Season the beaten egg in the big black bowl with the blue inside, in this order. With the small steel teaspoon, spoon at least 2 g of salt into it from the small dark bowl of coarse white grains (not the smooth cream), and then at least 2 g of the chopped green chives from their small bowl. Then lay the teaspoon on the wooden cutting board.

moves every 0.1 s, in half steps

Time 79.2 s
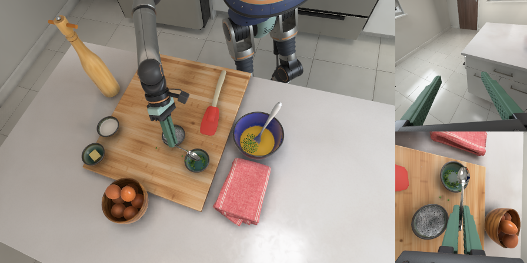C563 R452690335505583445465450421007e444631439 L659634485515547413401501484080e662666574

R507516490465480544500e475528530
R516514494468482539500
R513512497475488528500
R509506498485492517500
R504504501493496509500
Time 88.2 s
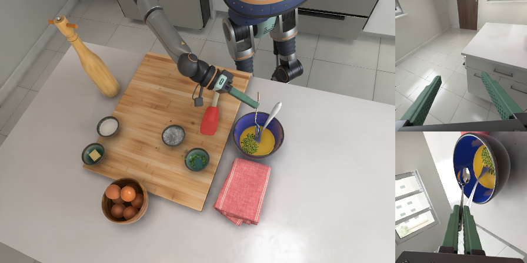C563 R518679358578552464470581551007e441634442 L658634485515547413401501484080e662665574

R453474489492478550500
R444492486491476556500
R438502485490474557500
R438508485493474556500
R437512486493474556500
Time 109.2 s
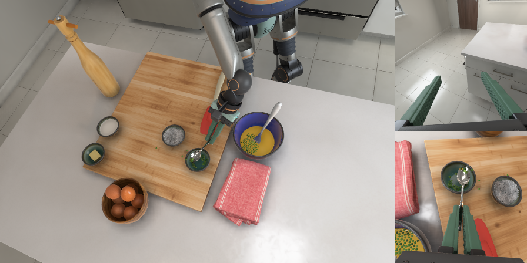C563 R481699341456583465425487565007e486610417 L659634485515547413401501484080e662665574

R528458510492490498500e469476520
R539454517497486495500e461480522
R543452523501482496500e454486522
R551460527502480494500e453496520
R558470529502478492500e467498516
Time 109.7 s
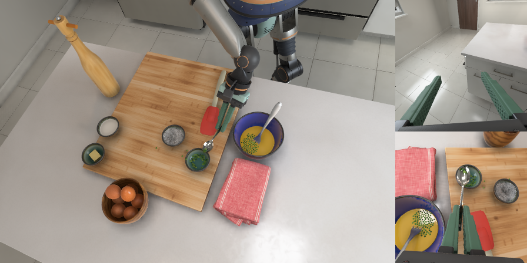C563 R492687346464583457416492554007e476605423 L658633485515547413401501484080e662665574

R566482531502476492500e484492512
R569492534504476495500e498488508
R573496535504476493500
R569498534504478493500
R570498532502478492500e494508498
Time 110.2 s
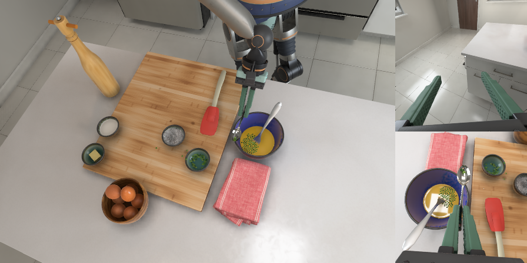C563 R511685354480586454406496534007e474603425 L658634485515547413401501484080e662665574

R567500529502478492500e491514495
R552500523504482495500e499508498
R535500516503488497500e502500499
R516500509
R506500502501498498500
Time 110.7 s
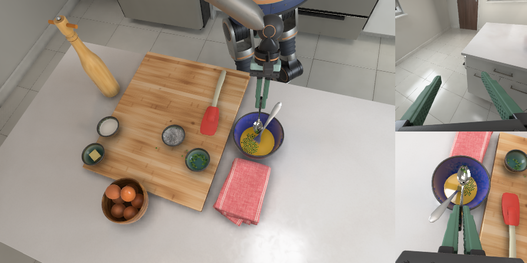C563 R523685360490588453402500521007e474604425 L659633485515547413401501484080e662665574

hold
hold
hold
hold
hold
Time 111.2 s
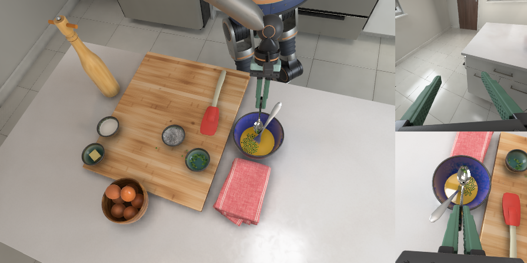C563 R523685360490588453402500521007e474604425 L658634485515547413401501484080e662665574

R500500500502502494500
R502502501502502486500
R502502501506504473500
R504504501511506462500
R504504499515506454500
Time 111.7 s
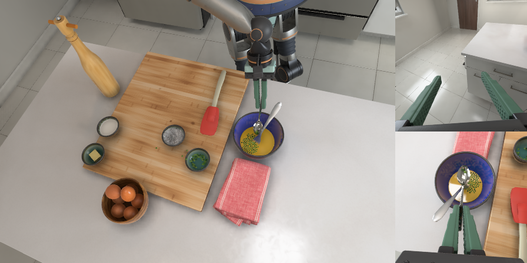C563 R523686360506590458405518525007e466609427 L658634485515547413401501484080e662665574

R502504499514508450500
R501504498514510450500
R502500499512510449500
R503496497508514448500
R504494495506518450500
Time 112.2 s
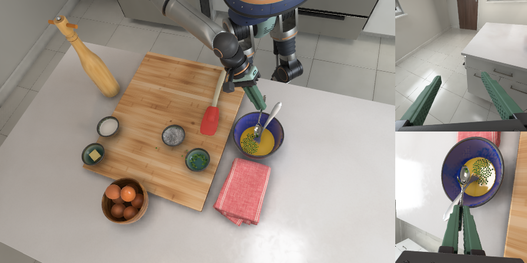C563 R524686359544583465426556537007e451623433 L658634485515547413401501484080e662666574

R505494495505520452500
R505494497507522452500
R503492497507522452500e471534529
R499492496506520450500e475526528
R500492494505520454500
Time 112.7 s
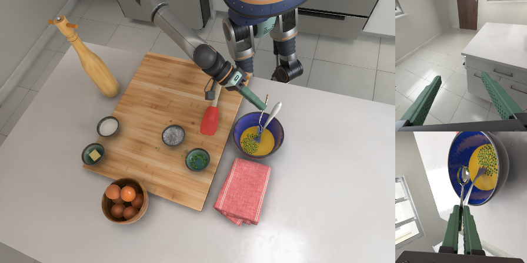C563 R524685358569558457466579551007e442633440 L658634485515547413401501484080e662666574

R498492493505518460500
R499496498504514470500
R498496499502508480500
R500498500
hold
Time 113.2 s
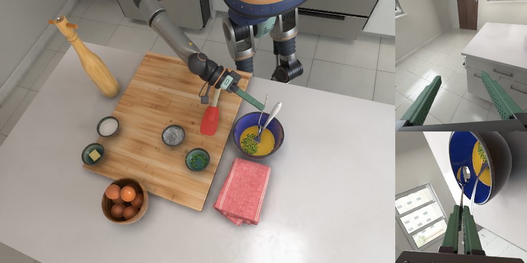C563 R524684357576541450491583556007e440638444 L658634485515547413401501484080e662665574

hold
hold
hold
hold
hold
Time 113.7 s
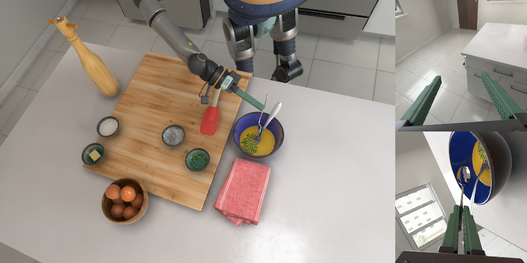C563 R524684357576541451491583556007e440638444 L658634485515547413401501484080e662665574

hold
hold
hold
hold
hold
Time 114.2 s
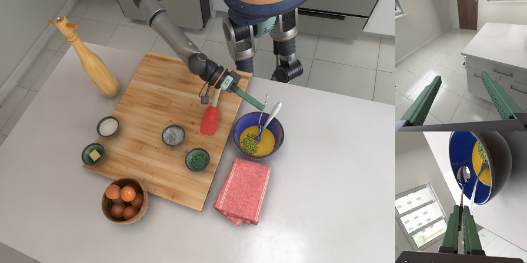C563 R524684357576541451491583556007e440638444 L658634485515547413401501484080e662665574

hold
hold
R496488501501500504500
R491476504501500511500e495490509 Le500500500
R485464508501498519500
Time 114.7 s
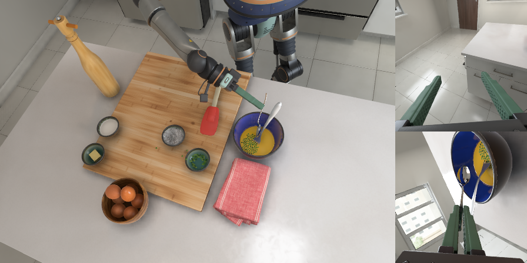C563 R523682358575544451488582556007e439637445 L658634485515547413401501484080e662665574

R477456508499496525500
R455466512501496534500
R426486521502496546500
R404502525501496554500
R390510527500494560500
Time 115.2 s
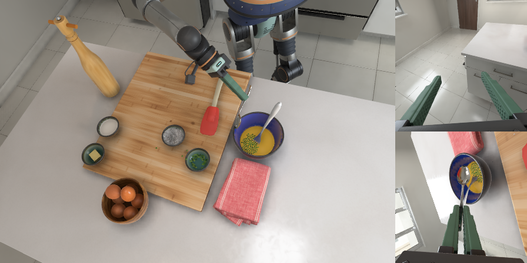C563 R508675362557569454459572556007e436644450 L658634485515547413401501484080e662666574

R386516530502494561500
R387518531502494561500
R385520532502494559500
R383524533502494559500
R385534532503494555500
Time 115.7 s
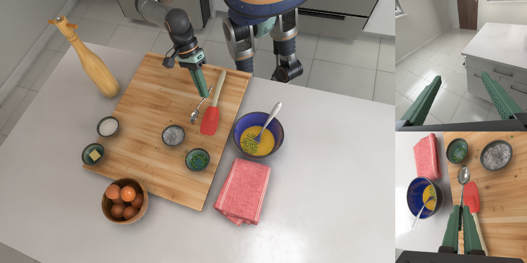C563 R477680371515589458425538554007e435653454 L659634485515547413401501484080e662666574

R394546528503496547500
R403558527502496538500
R408568526503496534500e497544549
R414570524502496530500e496534551
R424564520501496525500e497526549
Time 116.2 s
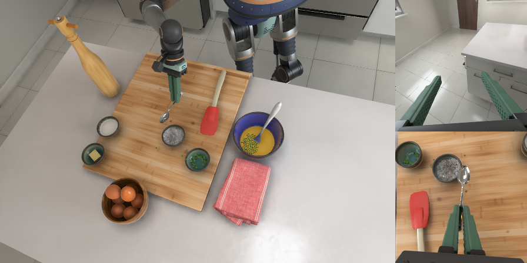C563 R451696379485591460415508552007e435665465 L658634485515547413401501484080e662666574

R442552515501498519500
R464542509
R484534504501500504500
R495526503
R499518502
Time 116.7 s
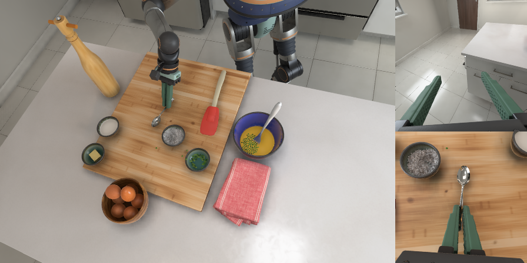C563 R442707382477589461414500551007e435669472 L658634485515547413401501484080e662665574

hold
hold
hold
hold
hold
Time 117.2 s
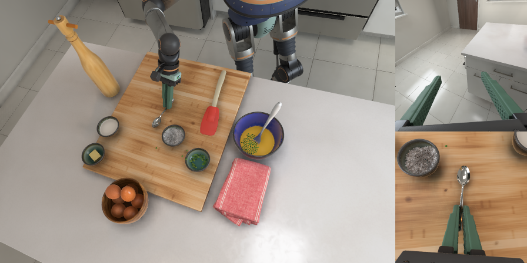C563 R442708382477589461414500551007e435669472 L658634485515547413401501484080e662665574

R501498498
hold
hold
hold
R500500500500500500529
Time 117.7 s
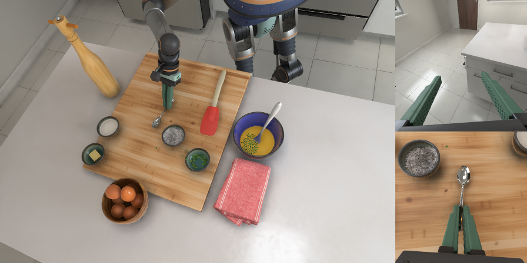C563 R442708381477589461414500551007e435669472 L658634485515547413401501484080e662666574

hold
hold
hold
hold
hold
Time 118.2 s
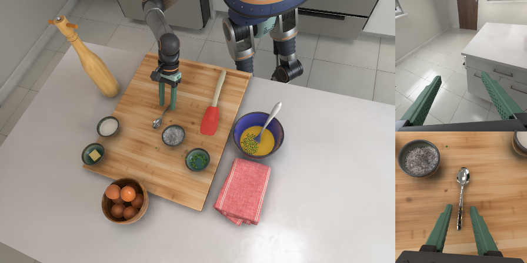C563 R442708381477589461414500551036e435669472 L658634485515547413401501484080e662666574

R501494502
R503482505
R505464512500500500540
R509442519499500502540
R515424527499500502540
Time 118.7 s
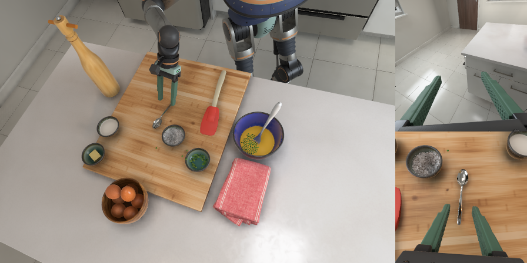C563 R443700384477589461414500551048e435668472 L658634485515547413401501484080e662665574

R519414535500500500532
R520414539
R520420539e490468493
R516436532e484454498
R512458522e488466499
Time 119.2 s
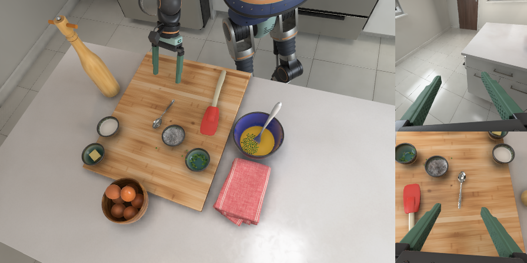C563 R449678393477589460414500550080e433662470 L658634485515547413401501484080e662666574

R507478512
hold
R500498500
hold
hold
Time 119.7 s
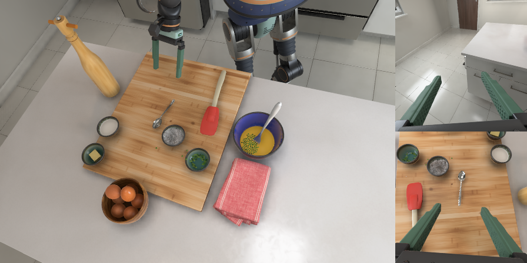C563 R450675395477589461414500551080e433661470 L658634485515547413401501484080e662665574

hold
hold
hold
hold
hold
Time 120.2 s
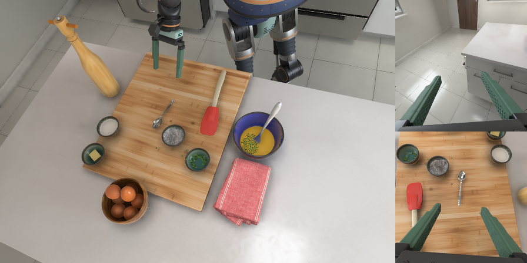C563 R450675394477589461414500551080e433661470 L658634485515547413401501484080e662666574

hold
hold
hold
hold
hold
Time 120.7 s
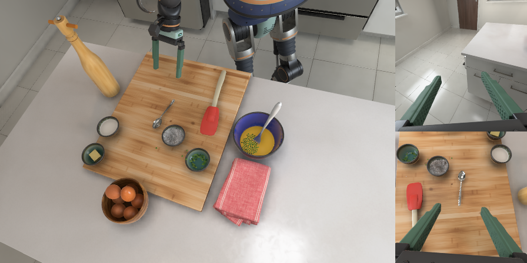C563 R450675394477589461414500551080e433661470 L658634485515547413401501484080e662666574

hold
hold
hold
hold
hold
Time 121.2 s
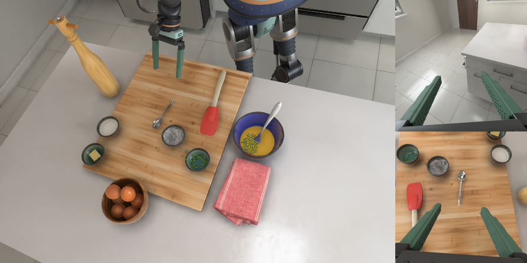C563 R450675394477589461414500551080e433661470 L658634485515547413401501484080e662666574

done
